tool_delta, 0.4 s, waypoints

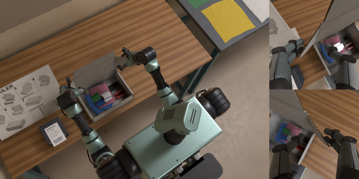R 16 1449 748, -51 82 27, 46 0 89, 49, tips 0 -34 146, 12 33 147, -12 32 146. L -238 1449 581, -4 82 57, 100 1 6, 50, tips 0 34 146, 12 -33 146, -12 -33 147. Base. Camera 2476, 6 93 37, 100 -6 0

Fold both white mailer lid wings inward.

R492502496508500488501t500500500i500500500m500501500 L489500495491500511501t500500500i500499500m500500499 B500500500
